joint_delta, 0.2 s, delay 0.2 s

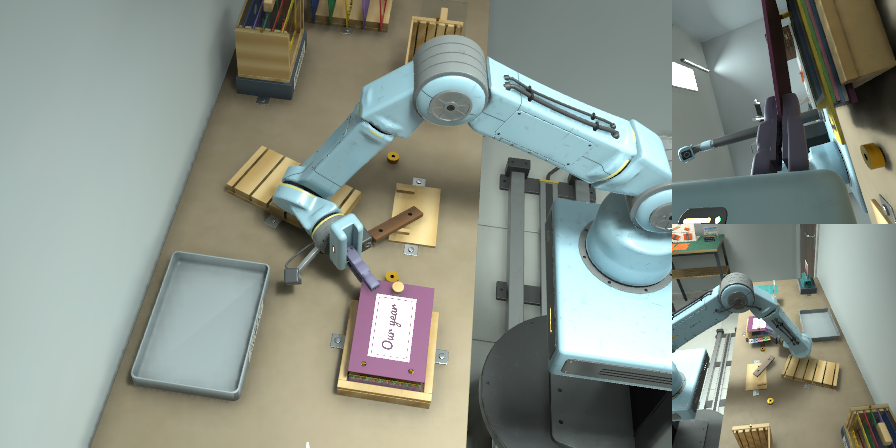R joints -6 57 -1 93 9 129 73, 488 196 869, -66 74 -10, 0 -14 -99, 2. Torso joints 444. Camera 474 866 1859, 7 -62 -78, -99 -14 3

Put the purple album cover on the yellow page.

R480492474501509487525498
